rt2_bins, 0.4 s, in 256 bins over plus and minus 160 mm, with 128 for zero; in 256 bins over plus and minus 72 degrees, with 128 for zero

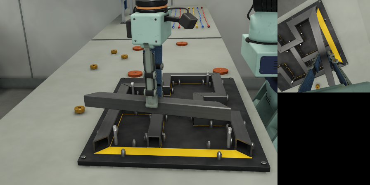R 387 496 975, 0 -1 -100, 20 98 -1, 30. Base. Camera 328 1170 1251, 13 -92 -37, -99 -12 -5

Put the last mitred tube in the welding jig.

0 102 168 114 128 128 145 255 128 128 128
